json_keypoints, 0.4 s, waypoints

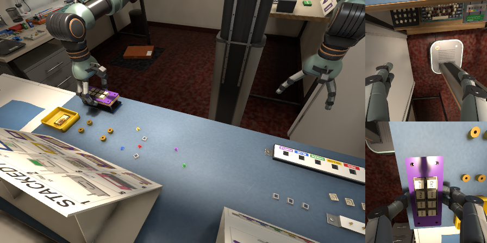R 390 -414 50, 2 0 -100, 100 -1 2, 53, tips 0 -35 145, 12 35 146, -12 35 146. L 173 263 62, -1 -1 -100, -13 -99 1, 126, tips 0 75 145, 12 -74 147, -12 -74 147. Base. Camera 749 74 471, -61 -27 -75, -37 93 -3
{"right": {"points": [387.6, -414.5, 169.6, 353.4, -413.5, 48.9, 426.1, -414.3, 50.2], "thumb": [0.0, -35.1, 145.3], "index": [11.5, 34.8, 146.4], "middle": [-11.5, 34.7, 146.4]}, "left": {"points": [173.8, 263.4, 182.3, 163.3, 190.2, 62.8, 182.5, 335.0, 61.7], "thumb": [0.0, 75.1, 145.4], "index": [11.5, -74.1, 146.5], "middle": [-11.5, -74.1, 146.5]}, "base": [0.0, 0.0, 0.000]}

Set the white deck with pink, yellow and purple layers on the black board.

{"right": {"points": [387.0, -413.9, 163.2, 360.2, -413.1, 42.7, 418.3, -413.7, 43.7], "thumb": [0.0, -21.3, 142.4], "index": [11.5, 23.3, 144.6], "middle": [-11.5, 23.2, 144.6]}, "left": {"points": [173.9, 263.6, 182.2, 163.4, 190.3, 62.8, 182.6, 335.1, 61.7]}, "base": [0.0, 0.1, 0.000]}
